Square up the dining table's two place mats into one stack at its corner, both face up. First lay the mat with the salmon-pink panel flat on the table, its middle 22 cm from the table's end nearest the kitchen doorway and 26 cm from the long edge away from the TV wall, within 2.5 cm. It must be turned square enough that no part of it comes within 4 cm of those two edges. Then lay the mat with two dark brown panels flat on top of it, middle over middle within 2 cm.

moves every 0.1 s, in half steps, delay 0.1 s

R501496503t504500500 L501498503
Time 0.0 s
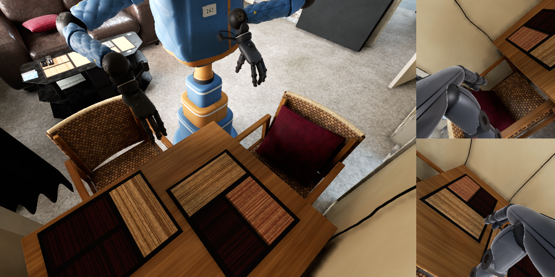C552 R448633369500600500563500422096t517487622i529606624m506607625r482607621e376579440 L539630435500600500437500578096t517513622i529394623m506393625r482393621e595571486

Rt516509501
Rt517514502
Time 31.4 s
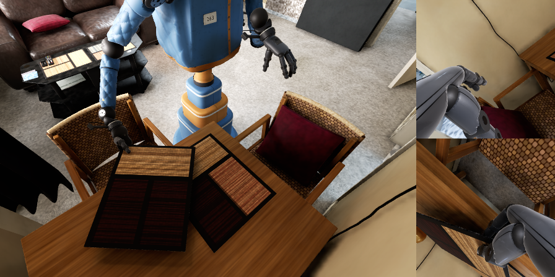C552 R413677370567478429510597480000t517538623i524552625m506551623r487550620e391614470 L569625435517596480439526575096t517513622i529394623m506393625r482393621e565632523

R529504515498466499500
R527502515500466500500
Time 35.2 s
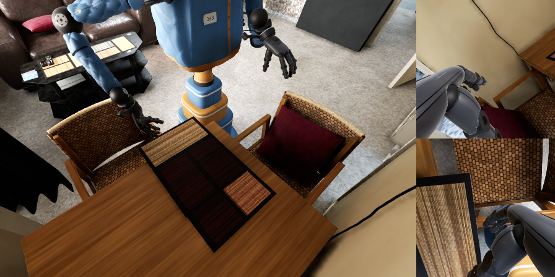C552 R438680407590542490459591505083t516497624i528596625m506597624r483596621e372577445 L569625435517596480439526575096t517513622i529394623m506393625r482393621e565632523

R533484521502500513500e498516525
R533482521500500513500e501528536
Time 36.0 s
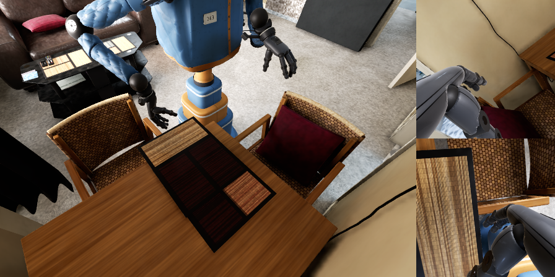C552 R451675414582557492443582506083t516497624i528596625m506597624r483596621e373587456 L569625435517597480439526575096t517513622i529394623m506393625r482393621e565632523

R499498502
R498498493
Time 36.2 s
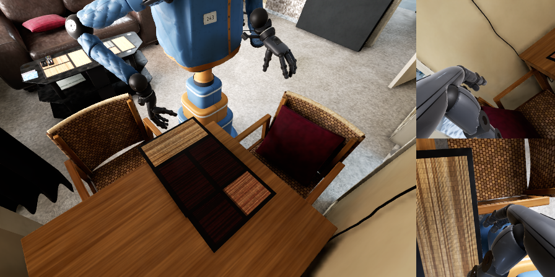C552 R451675414582557492443582506083t516497624i528596625m506597624r483596621e373587456 L569625435517596480439526575096t517513622i529394623m506393625r482393621e565632523

R500498479
R516496463
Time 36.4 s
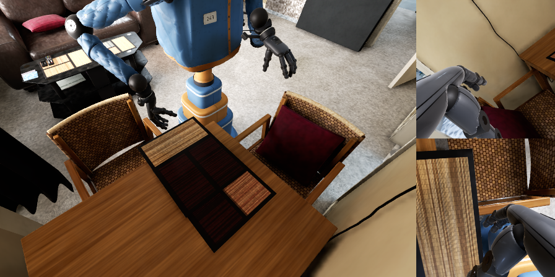C552 R450675413582557492443582506083t516497624i528596625m506597624r483596621e373587455 L569625435517596480439526575096t517513622i529394623m506393625r482393621e565632523

R534496454
R542498448
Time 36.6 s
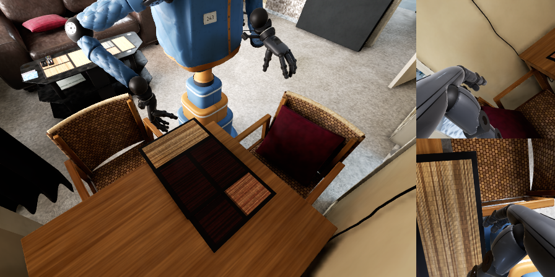C552 R453675408582557492443582506083t516497624i528597625m506597624r483596621e374588452 L569625435517596480439526575096t517513622i529394623m506393625r482393621e565632523

R544498449
R544496449
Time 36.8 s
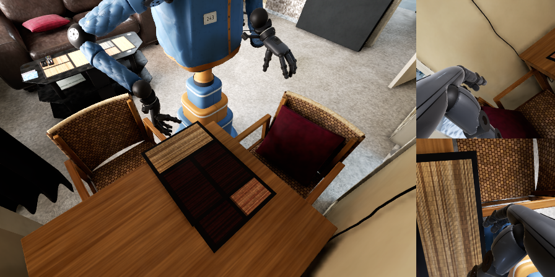C552 R458675402582557492443582506083t516497624i528597625m506597624r483596621e377591446 L569625435517596480439526575096t517513622i529394623m506393625r482393621e565632523

R544496449
R542496448
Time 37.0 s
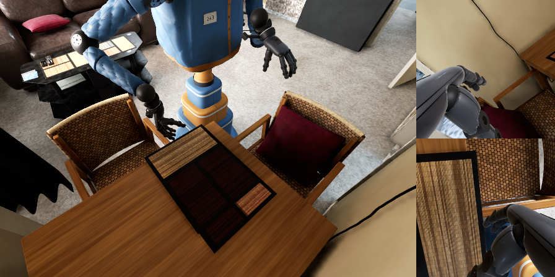C552 R463675396582557492443582506083t516497624i528597625m506597624r483596621e380594441 L569625435517596480439526575096t517513622i529394623m506393625r482393621e565632523

R541496450
R537496457
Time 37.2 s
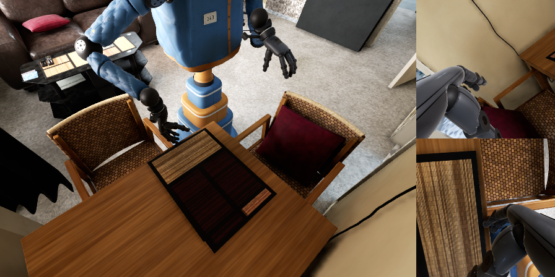C552 R467675390582557492443582506083t516497624i528597625m506597624r483596621e384598436 L569625435517596480439526575096t517513622i529394623m506393625r482393621e565632523

R529496467
R519498479
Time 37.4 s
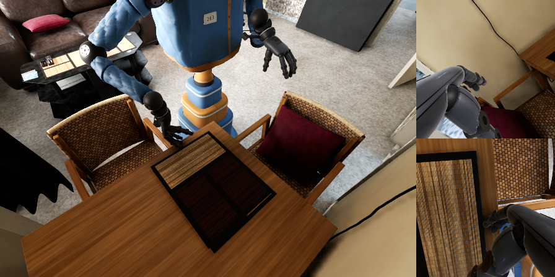C552 R471675385582557492443582506083t516497624i528597625m506597624r483596621e388601433 L569625435517596480439526575096t517513622i529394623m506393625r482393621e565632523

R512498487
R506496494
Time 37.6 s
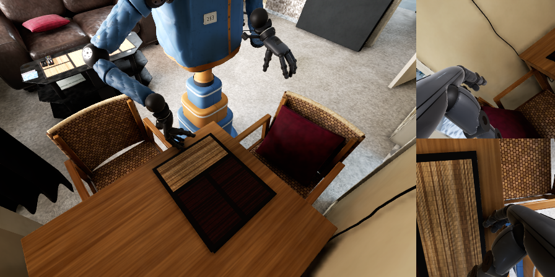C552 R473675382582557492443582506083t516497624i528597625m506597624r483596621e390602431 L569625435517596480439526575096t517513622i529394623m506393625r482393621e565632523

hold
hold
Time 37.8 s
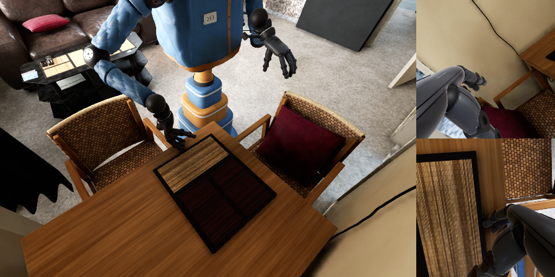C552 R474675382582557492443582506083t516497624i528597625m506597624r483596621e391603430 L569625435517596480439526575096t517513622i529394623m506393625r482393621e565632523

hold
R492492512
R483484522
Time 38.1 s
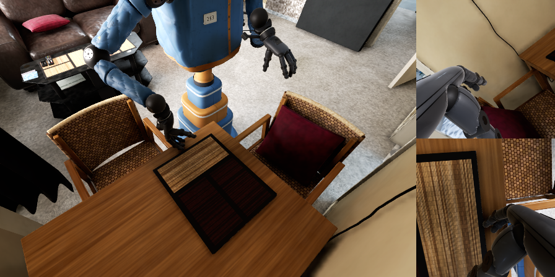C552 R474675382582557492443582506083t516497624i528597625m506597624r483596621e391603430 L569625435517596480439526575096t517513622i529394623m506393625r482393621e565632523

R465472525499502497500
R450462524500502494500
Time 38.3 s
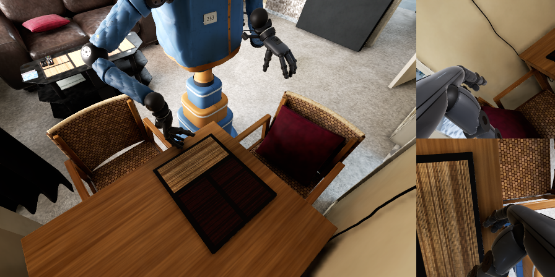C552 R472674384582557492443582506083t517497624i528597625m506597624r483596621e389601431 L569625435517596480439526575096t517513622i529394623m506393625r482393621e565632523

R440452517499502489500e447438534
R433448506498504487500e451446549
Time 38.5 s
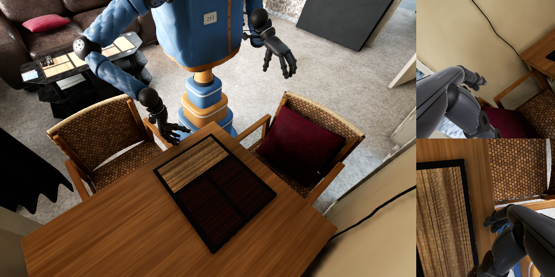C552 R466670386583555491445583507083t517497624i528597625m506597624r483596621e383594433 L569625435517596480439526575096t517513622i529394623m506393625r482393621e565632523

R428444502497504484500e458466573
R424442501497504484500e474506601
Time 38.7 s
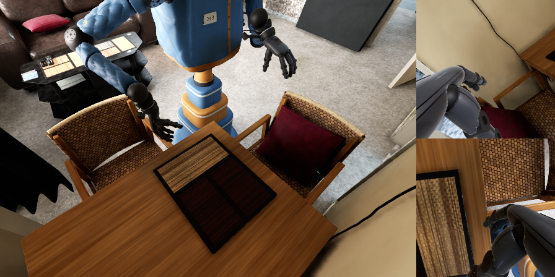C552 R459664387585551489450586507083t517497624i528597625m506597624r483596621e378588439 L569625435517596480439526575096t517513622i529394623m506393625r482393621e565632523

R434450502498504487500e490526598
R453464504497502489500e501526570
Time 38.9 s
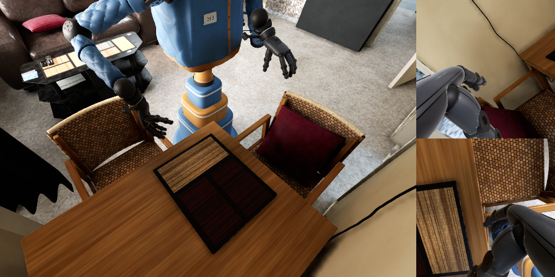C552 R450658387588546487455589507083t517497624i528597625m506597624r483596621e374588450 L569625435517597480439526575096t517513622i529394623m506393625r482393621e565632523

R474480502498502493500e502516539 L501498503
R491492503e504510514
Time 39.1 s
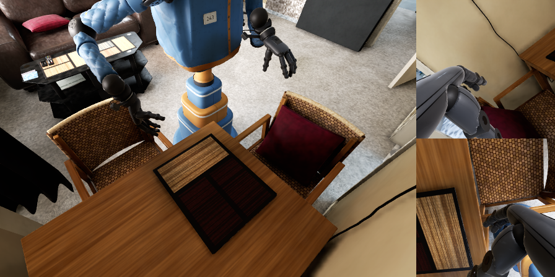C552 R445653387590542486459591506083t517497624i528597625m506597624r483596621e374590457 L569625435517596480439526575096t517513622i529394623m506393625r482393621e565632523

R499496502
hold
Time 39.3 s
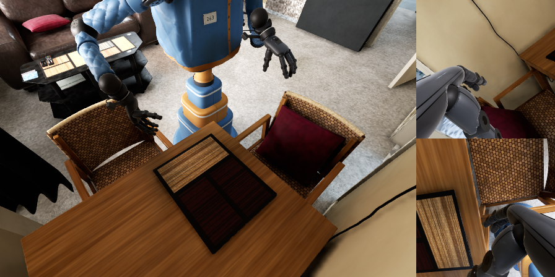C552 R444653387590541486460591506083t517497624i528597625m506597624r483596621e375591459 L569625435517597480439526575096t517513622i529394623m506393625r482393621e565632523

hold
hold
